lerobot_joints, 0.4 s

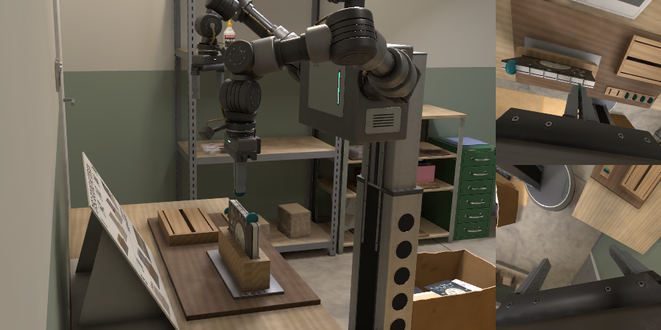R joints 137 32 -114 122 -71 34 -127, 431 -219 336, 0 0 -100, 82 57 0, 110. L joints 116 40 -124 95 -72 19 -44, 548 358 197, -1 0 -100, -10 -99 0, 4. Torso joints 780. Base. Camera 1042 1605 578, -37 -90 -24, -93 38 1
{"right_j1.pos": 136.7, "right_j2.pos": 31.6, "right_j3.pos": -113.5, "right_j4.pos": 121.9, "right_j5.pos": -71.5, "right_j6.pos": 34.3, "right_j7.pos": -127.1, "right_grip.pos": 100, "left_j1.pos": 116.5, "left_j2.pos": 40.0, "left_j3.pos": -124.0, "left_j4.pos": 94.7, "left_j5.pos": -72.2, "left_j6.pos": 19.0, "left_j7.pos": -44.2, "left_grip.pos": 4, "t1.pos": 780.1, "forward.pos": 0.0, "left.pos": 0.0, "turn_left.pos": 0.0}

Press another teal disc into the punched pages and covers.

{"right_j1.pos": 136.6, "right_j2.pos": 31.5, "right_j3.pos": -113.6, "right_j4.pos": 121.9, "right_j5.pos": -71.5, "right_j6.pos": 34.3, "right_j7.pos": -127.2, "right_grip.pos": 100, "left_j1.pos": 117.0, "left_j2.pos": 43.5, "left_j3.pos": -130.4, "left_j4.pos": 81.9, "left_j5.pos": -71.9, "left_j6.pos": 21.9, "left_j7.pos": -60.8, "left_grip.pos": 0, "t1.pos": 780.2, "forward.pos": -0.1, "left.pos": 0.0, "turn_left.pos": 0.0}
